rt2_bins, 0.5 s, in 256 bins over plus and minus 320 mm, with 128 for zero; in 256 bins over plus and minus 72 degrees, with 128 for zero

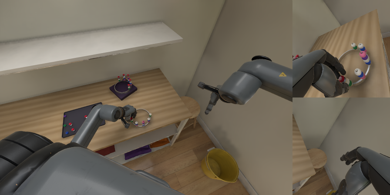R 520 -144 1073, 0 0 -100, 96 -28 0, 96, tips 17 -13 122, 29 106 123, 6 107 125, -18 107 121. L 412 246 849, -1 1 -100, -98 19 1, 20, tips 17 -28 123, 25 -65 125, 6 -65 125, -13 -40 67. Camera 121 28 1500, 58 23 -78, 36 -93 0

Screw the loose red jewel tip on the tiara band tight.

0 128 128 128 128 128 128 0 128 128 128 128 128 128 128 128 128 128 128 128 127 128 129 128 128 128 246 128 126 128 128 131 128 128 132 128 128 128 128
